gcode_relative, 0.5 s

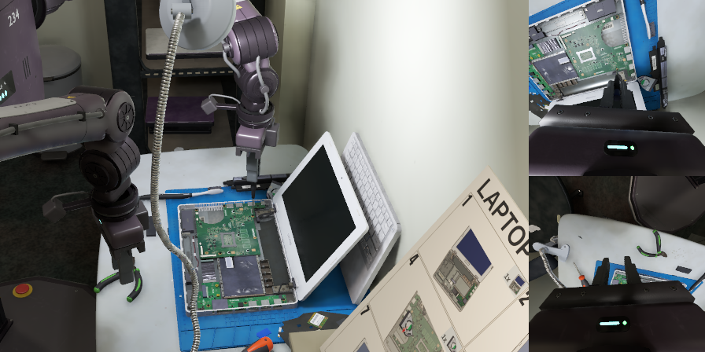R 366 -162 150, 0 0 -100, -64 77 0, 26. L 502 179 124, 1 0 -100, 1 100 0, 11. Base. Camera 718 -893 916, -14 79 -59, 98 21 4

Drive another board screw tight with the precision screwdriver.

T2 G91 G1 X0.4 Y-0.5 Z0.0 A0.2 B0.1 C63.6 S0.0
